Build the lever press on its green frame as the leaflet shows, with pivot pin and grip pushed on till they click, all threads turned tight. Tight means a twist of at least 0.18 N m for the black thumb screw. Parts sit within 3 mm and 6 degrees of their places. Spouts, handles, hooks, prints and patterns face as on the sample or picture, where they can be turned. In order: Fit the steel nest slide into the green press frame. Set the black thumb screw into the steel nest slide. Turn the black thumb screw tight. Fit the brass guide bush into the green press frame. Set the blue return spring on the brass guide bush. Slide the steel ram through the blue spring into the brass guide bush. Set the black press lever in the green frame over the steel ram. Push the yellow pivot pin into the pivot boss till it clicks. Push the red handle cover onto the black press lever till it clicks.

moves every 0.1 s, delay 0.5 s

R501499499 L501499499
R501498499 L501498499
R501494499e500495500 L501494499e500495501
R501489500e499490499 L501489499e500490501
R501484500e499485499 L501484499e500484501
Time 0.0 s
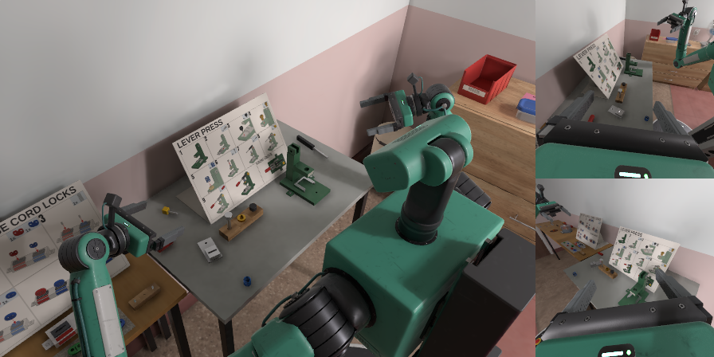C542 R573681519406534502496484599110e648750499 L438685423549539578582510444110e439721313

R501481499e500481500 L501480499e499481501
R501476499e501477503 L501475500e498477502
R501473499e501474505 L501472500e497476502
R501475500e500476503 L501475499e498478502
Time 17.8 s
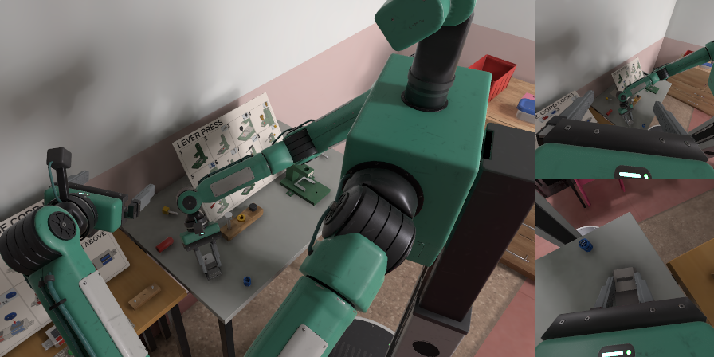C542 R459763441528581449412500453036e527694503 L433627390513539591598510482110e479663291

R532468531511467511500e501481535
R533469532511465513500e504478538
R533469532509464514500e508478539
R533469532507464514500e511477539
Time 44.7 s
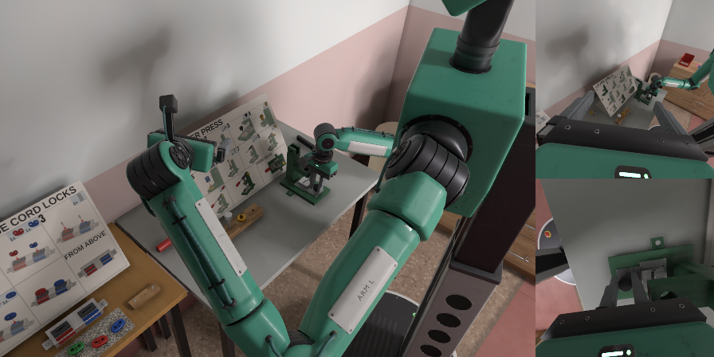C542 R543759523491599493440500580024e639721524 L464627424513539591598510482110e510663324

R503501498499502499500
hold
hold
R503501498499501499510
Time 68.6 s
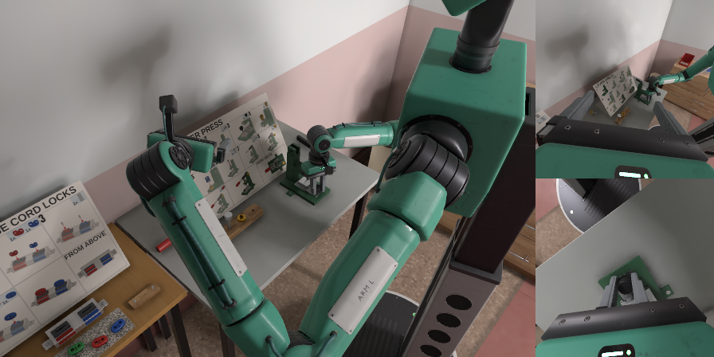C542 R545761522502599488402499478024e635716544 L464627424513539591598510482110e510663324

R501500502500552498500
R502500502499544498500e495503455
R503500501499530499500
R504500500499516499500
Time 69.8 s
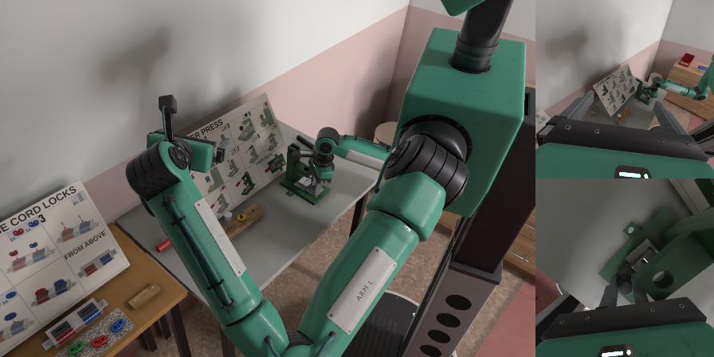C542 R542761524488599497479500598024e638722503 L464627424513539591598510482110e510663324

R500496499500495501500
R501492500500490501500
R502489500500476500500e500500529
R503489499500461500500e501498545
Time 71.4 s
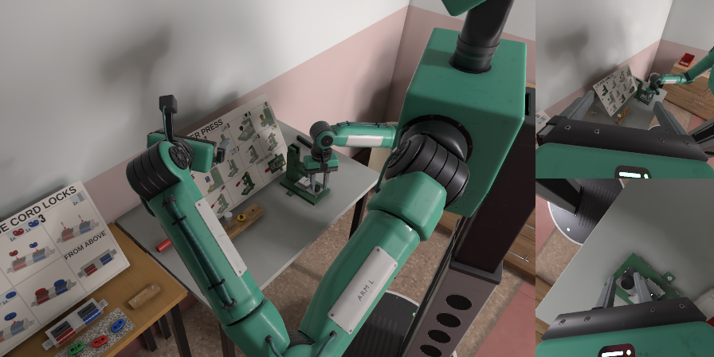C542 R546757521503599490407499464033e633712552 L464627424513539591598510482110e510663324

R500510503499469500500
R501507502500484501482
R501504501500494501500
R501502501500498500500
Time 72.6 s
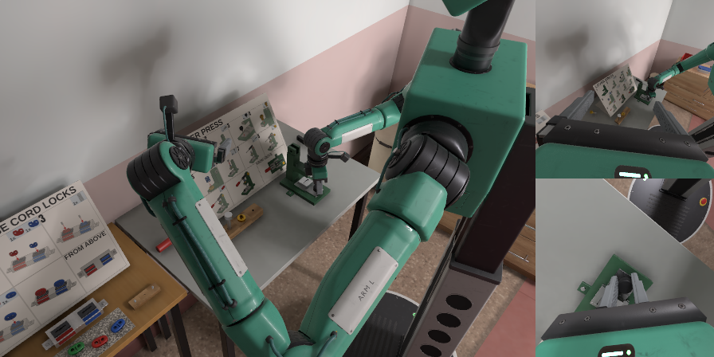C542 R546761524510599499503499400024e622703568 L464627424513539591598510482110e510663324

R499502498500556499500
R499502499500556499500e516516467
R499502499500556499500
R499502500500556499500
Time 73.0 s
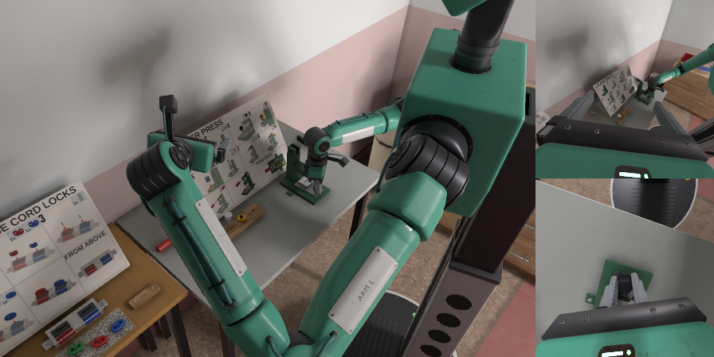C542 R546761523509599494457499410024e627708561 L464627424513539591598510482110e510663324

R499502500500556499500
R499502501500556499500
R500502501499556499500e508512450
R500502502499556499500
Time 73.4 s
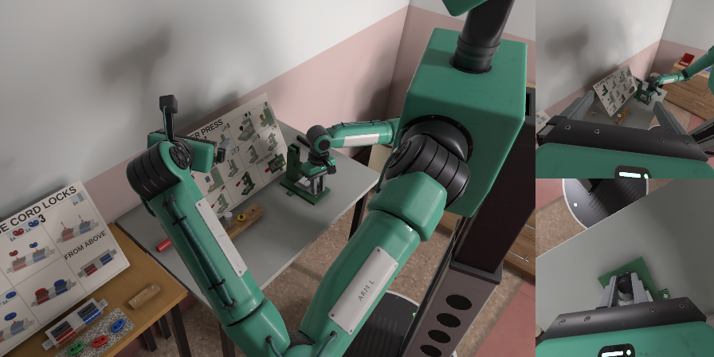C542 R545761522503599489406499467024e634714547 L464627424513539591598510482110e510663324

R501502502499555499500
R502502502499551499500e498505447
R502502501499540499500
R503502500499527499500
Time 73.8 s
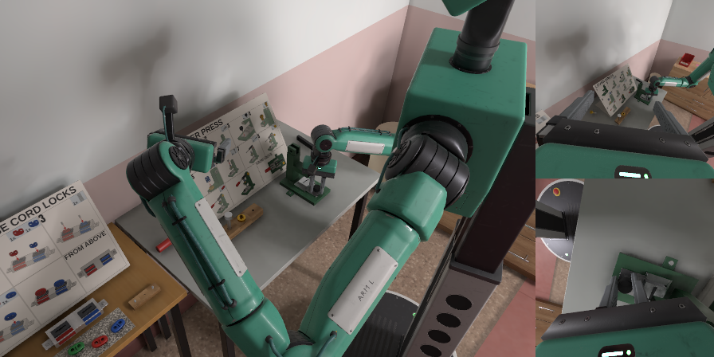C542 R543761522494599490410499543024e639720528 L464627424513539591598510482110e510663324

R504502500499514499500
R504502500499507499500
hold
R504502499
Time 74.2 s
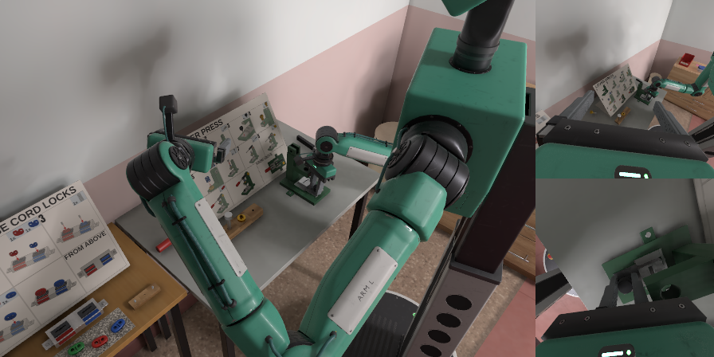C542 R542761523489599495461500592025e638723508 L464627424513539591598510482110e510663324

R504502499499502499510
hold
hold
hold
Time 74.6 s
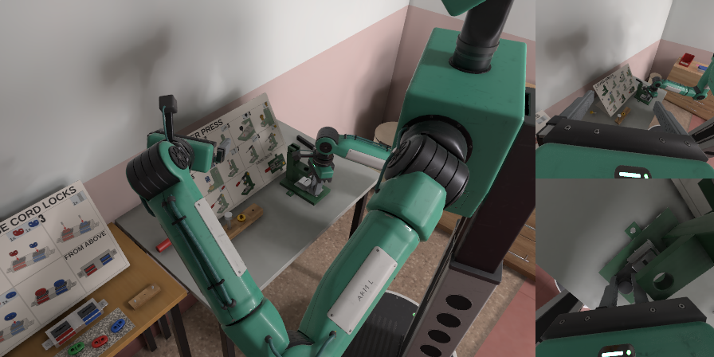C542 R542761524488599497476500597024e638723504 L464627424513539591598510482110e510663324

R502499501
R503496501
R505493501
R509486501
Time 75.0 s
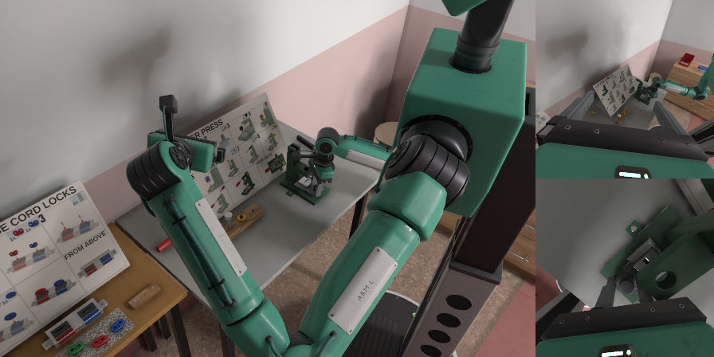C542 R543762523489599496477501597034e638723504 L464627424513539591598510482110e510663324

R514480502e508499504
R515477507500502502500
R515477515500504503500
R513481529499507507500
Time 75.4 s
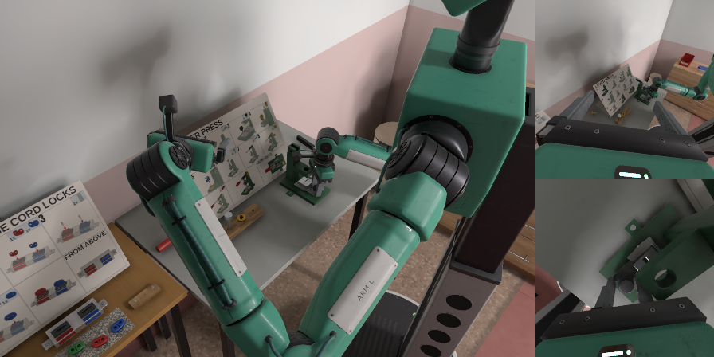C542 R543761523489599496478501597034e638722503 L464627424513539591598510482110e510663324

R511485542498510511500e516496505
R509488552498513515500e518496505
R508489558499515516500e516496504
R508490559500516516500e512497502
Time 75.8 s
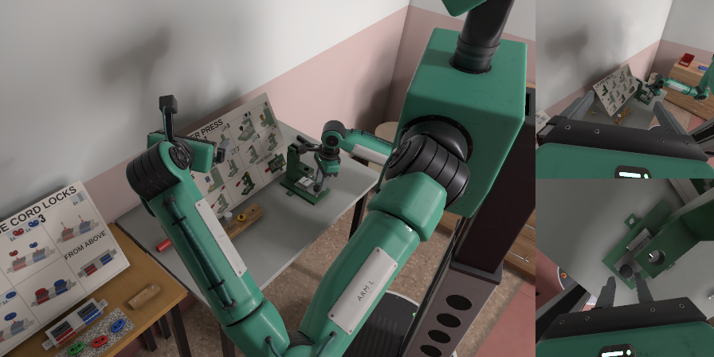C542 R548753525487599496480501598034e643722504 L464627424513539591598510482110e510663324

R508489560501516517500e509498501
R508488560502515517500e506499500
R509488560503515516500e502499501
R509489558504515515500e500500502
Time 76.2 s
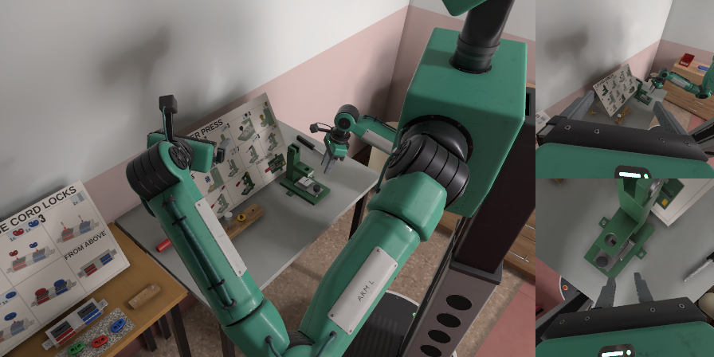C542 R552746543470595498495501600034e649720506 L464627424513539591598510482110e510663324

R508491552504514513500e497501502
R506493538504510510500
R504496523503506506500
R502498510
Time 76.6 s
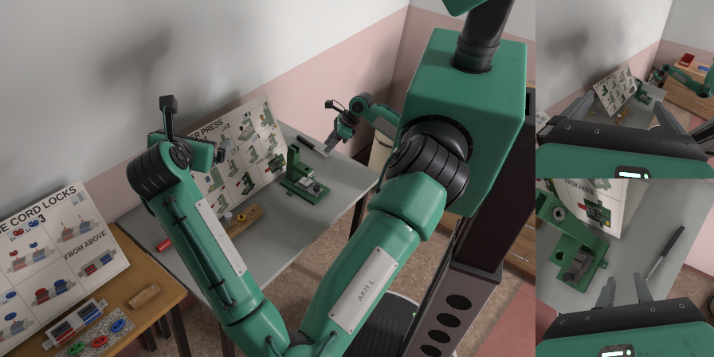C542 R556741568449586508517501599034e652719507 L464627424513539591598510482110e510663324

R501499503500501501500
hold
hold
hold
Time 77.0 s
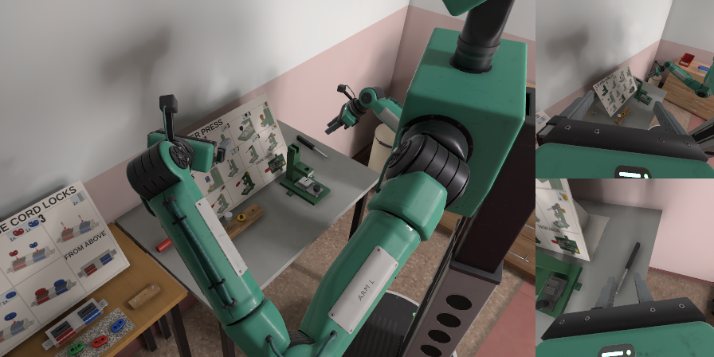C542 R559738587438575522533500594034e651720507 L464627424513539591598510482110e510663324

B498505500
B495514500
B491526500
B488536500
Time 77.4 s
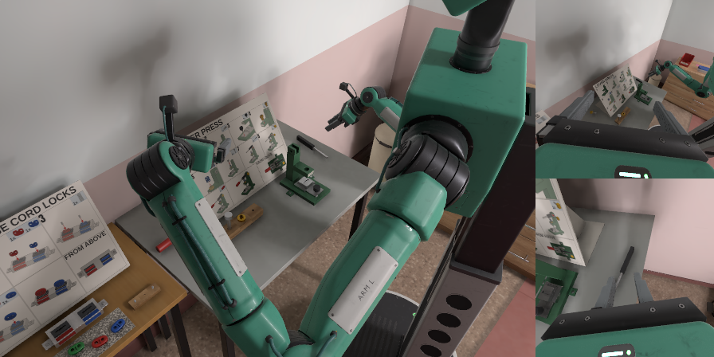C542 R559737589437574523535500594034e651720507 L464627424513539591598510482110e510663324

B484545500
B481552499
B479558499
B478562499
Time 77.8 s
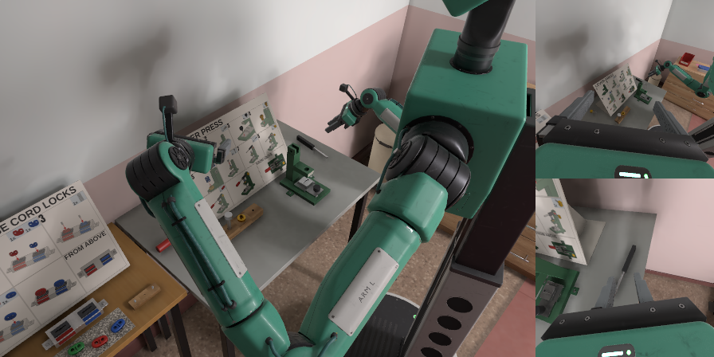C542 R559738584437574523535501594034e651720502 L464627420513540591598510482110e509663318

B478564500
B477565500
B477564500
B479561500
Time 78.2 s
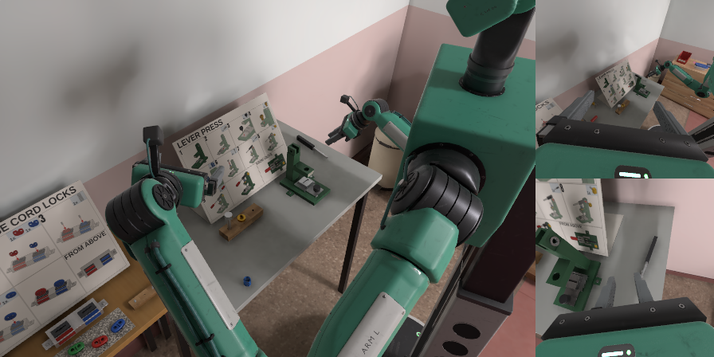C542 R557738561437574523535501594034e649720479 L462627397513539591598510482110e507663296

B481556500
B483550500
B485541499
B488532499
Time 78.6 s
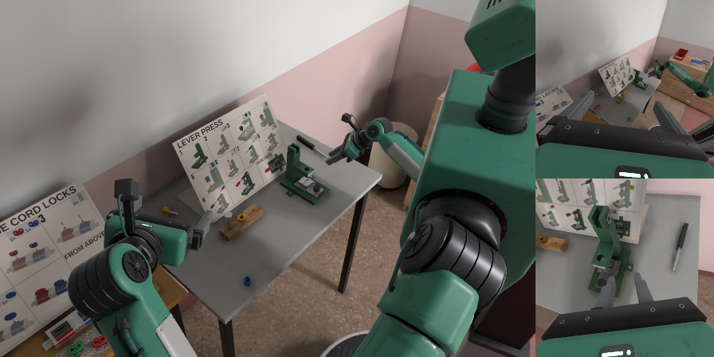C542 R554737532437574523535500594034e646720451 L459627368513539591598510482110e504663268

B492522500
B496512500
hold
hold
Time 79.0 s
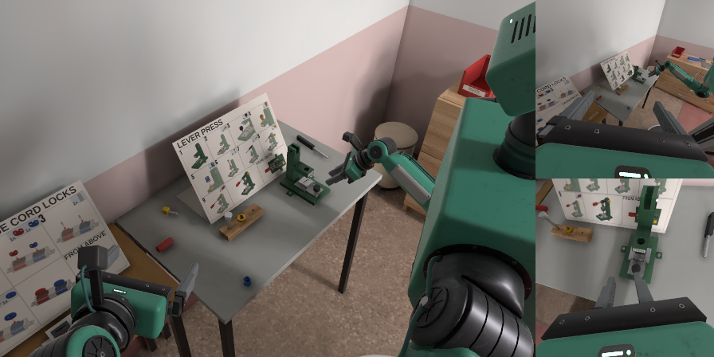C542 R551737510437574523535500594034e643720428 L456627345513539591598510482110e501663246

hold
hold
hold
hold
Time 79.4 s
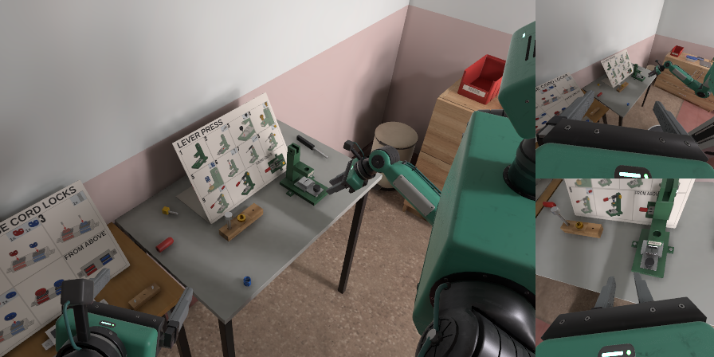C542 R551737503437574523535500594034e643720422 L456627339514539591598510481110e500663239

hold
hold
hold
hold
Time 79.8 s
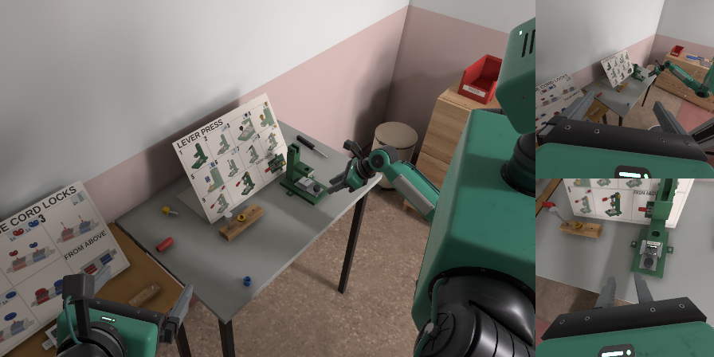C542 R551737504437574523535500594034e643720422 L456627339513539591598510481110e501663239

R495500499500498500511
R486502497500494500500
R470504495500488500500
R456506492500482499500
